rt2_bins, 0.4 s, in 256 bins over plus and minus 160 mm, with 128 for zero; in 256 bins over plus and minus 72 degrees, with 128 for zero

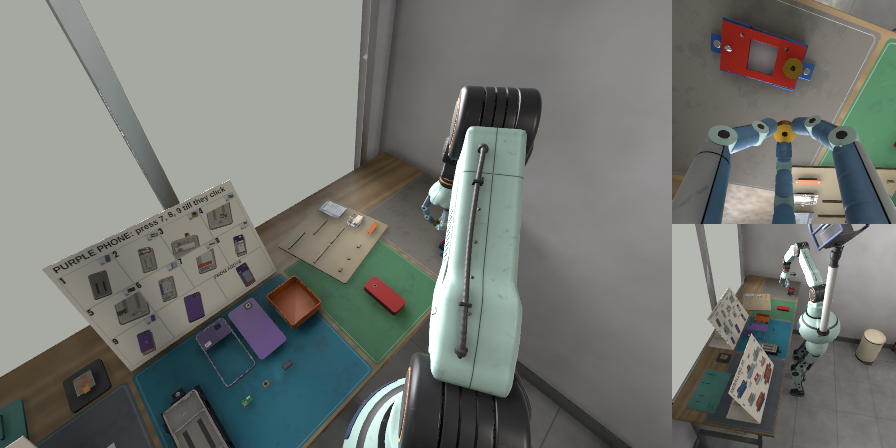R 285 -522 94, -2 0 -100, 25 97 0, 18, tips 0 -17 146, 15 9 147, -14 8 146. Base. Camera 27 155 768, 50 -47 -72, -69 -73 0

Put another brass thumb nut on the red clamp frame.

0 90 75 114 129 128 152 249 128 128 128 127 127 127 128 128 128 128 128 128
